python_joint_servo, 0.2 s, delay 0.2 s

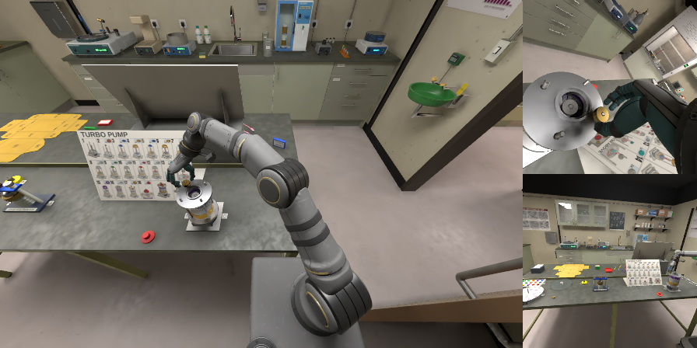R joints -29 47 22 53 23 73 -83, 392 429 202, -2 4 -100, -51 86 4, 33, tips 13 16 104, 20 62 105, 5 62 105. Torso joints 569. Base. Head 0 50. Camera 17 160 687, 64 0 -77, 0 -100 0
arm.servo_j([-0.505, 0.821, 0.391, 0.931, 0.405, 1.280, -1.445])
arm.gripper.move(0.033)
arm.move_thumb(0.013, 0.016, 0.104)
arm.move_index(0.020, 0.062, 0.105)
arm.move_middle(0.005, 0.062, 0.105)
torso.move(0.569)
base.move(0.000, 0.000, 0.000)
head.move(0.001, 0.872)

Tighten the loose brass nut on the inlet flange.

arm.servo_j([-0.541, 0.968, 0.410, 0.692, 0.364, 1.482, -1.536])
arm.move_middle(0.005, 0.061, 0.105)
